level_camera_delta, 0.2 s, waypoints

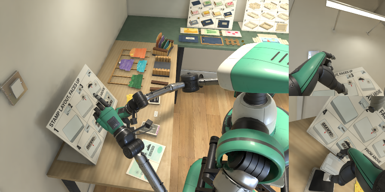R -124 826 621, 0 100 1, -100 0 9, 56, tips 15 12 124, 23 82 125, 6 83 125, -10 43 56, -22 42 51. L -171 599 563, -51 29 81, 42 91 -7, 72, tips 15 12 123, 16 -106 123, 6 -43 74, -10 -40 66, -21 -39 60. Base. Camera 878, 0 70 72, 100 0 0

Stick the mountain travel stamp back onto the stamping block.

R500507498500500500485t503538490i499481497m499481495r500500500l500500500 L501495498503501503499t500500499m500500500r500501499l500500500
